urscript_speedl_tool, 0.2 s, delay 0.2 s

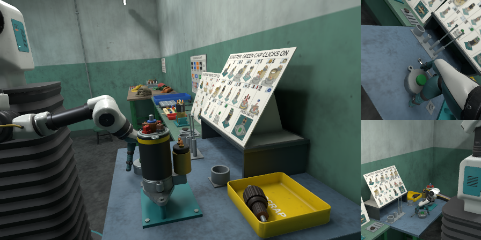R -152 330 709, 0 100 0, 81 0 59, 96, tips 15 -8 124, 23 102 125, 6 103 126, -10 40 66, -21 39 60. Base. Camera 361, -2 25 97, 100 7 0

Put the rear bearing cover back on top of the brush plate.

speedl(in_tool([0.000, 0.000, 0.000, 0.00, 0.00, 0.00]), a=5)
rq_move(16)
set_thumb([0.000, 0.031, 0.004])
set_index([0.000, -0.010, -0.001])
set_middle([0.000, -0.019, 0.000])
set_ring([0.000, 0.000, 0.000])
set_little([0.000, 0.000, 0.000])
set_base([0.000, 0.000, 0.00])
